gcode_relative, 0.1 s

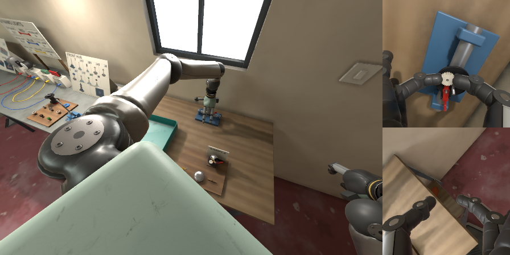R 537 -234 254, 57 0 -82, -33 -91 -24, 30, tips 0 -25 145, 23 103 129, 0 23 147, -23 98 133. L 639 382 64, -2 1 -100, 81 58 -1, 12, tips 0 18 128, 23 -82 143, 0 -12 130, -23 -82 143. Base. Head 42 52. Camera 111 51 701, 45 41 -79, 67 -74 0

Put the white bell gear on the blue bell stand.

T1 G91 G1 X0.0 Y0.0 Z0.0 A0.0 B0.0 C0.0 S30.1
T2 G91 G1 X0.1 Y-0.4 Z-0.4 A0.0 B0.0 C0.0 S0.0
